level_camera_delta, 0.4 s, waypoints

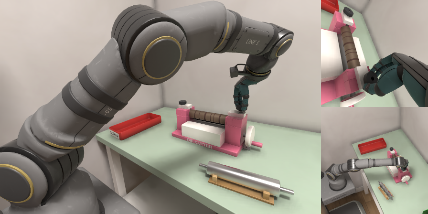R 259 160 484, 0 100 0, 11 0 99, 27, tips 13 20 104, 18 59 105, 3 60 105. Base. Camera 313, -2 28 96, 100 8 0

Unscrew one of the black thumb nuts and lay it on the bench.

R496476499498502500485t500513497i500490498m500496499 B500500500
